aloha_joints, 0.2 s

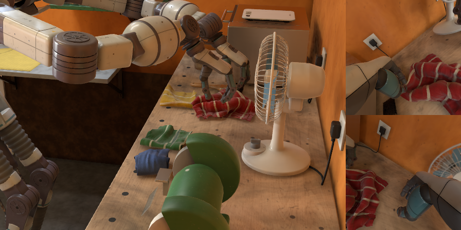R joints 104 32 -87 96 46 -76 74, 820 -38 974, 0 0 -100, 100 -8 0, 34, tips 21 30 153, 30 85 154, 6 85 155. L joints 89 45 -71 89 51 -58 37, 865 225 915, 2 0 -100, -99 17 -2, 0, tips 22 -54 151, 30 -72 154, 6 -70 153. Torso joints 477. Base. Camera 956 -1598 1614, -16 89 -42, 98 18 1
[1.548, 0.792, -1.245, 1.551, 0.894, -1.020, 0.650, 0.00, 0.022, -0.054, 0.151, 0.030, -0.072, 0.154, 0.006, -0.070, 0.153, 1.811, 0.554, -1.526, 1.680, 0.811, -1.332, 1.286, 0.29, 0.021, 0.030, 0.153, 0.030, 0.085, 0.154, 0.006, 0.085, 0.155, 0.477, 0.000, 0.000, 0.000]

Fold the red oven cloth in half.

[1.561, 0.806, -1.257, 1.533, 0.971, -0.980, 0.556, 0.00, 0.022, -0.061, 0.149, 0.030, -0.065, 0.152, 0.006, -0.070, 0.153, 1.813, 0.501, -1.539, 1.631, 0.799, -1.340, 1.321, 0.29, 0.022, 0.030, 0.153, 0.030, 0.085, 0.154, 0.006, 0.085, 0.154, 0.478, 0.000, 0.000, 0.000]
